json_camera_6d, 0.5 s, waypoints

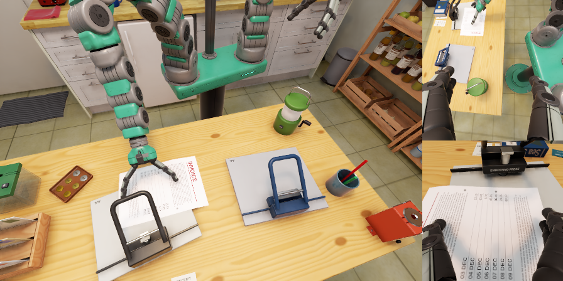R -210 162 674, 21 97 12, -93 23 -27, 126, tips 0 -89 137, 12 88 138, -12 88 138. L 301 -376 624, -54 67 50, -31 -72 62, 126, tips 0 75 145, 12 -74 147, -12 -74 147. Camera 1487, 3 -59 -81
{"right": {"position": [-0.210, 0.162, 0.674], "rotation": [0.289, 0.055, -0.956, -0.935, 0.232, -0.269], "gripper": 0.126, "thumb": [0.000, -0.089, 0.137], "index": [0.012, 0.088, 0.138], "middle": [-0.012, 0.088, 0.138]}, "left": {"position": [0.301, -0.376, 0.624], "rotation": [-0.777, -0.183, -0.602, -0.315, -0.715, 0.624], "gripper": 0.126, "thumb": [0.000, 0.075, 0.145], "index": [0.012, -0.074, 0.147], "middle": [-0.012, -0.074, 0.147]}}

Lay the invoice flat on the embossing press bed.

{"right": {"position": [-0.216, 0.159, 0.676], "rotation": [0.284, 0.047, -0.958, -0.935, 0.236, -0.265], "gripper": 0.126, "thumb": [0.000, -0.088, 0.137], "index": [0.012, 0.088, 0.138], "middle": [-0.012, 0.088, 0.138]}, "left": {"position": [0.301, -0.376, 0.624], "rotation": [-0.778, -0.182, -0.601, -0.315, -0.715, 0.624], "gripper": 0.126, "thumb": [0.000, 0.075, 0.145], "index": [0.012, -0.074, 0.147], "middle": [-0.012, -0.074, 0.147]}}
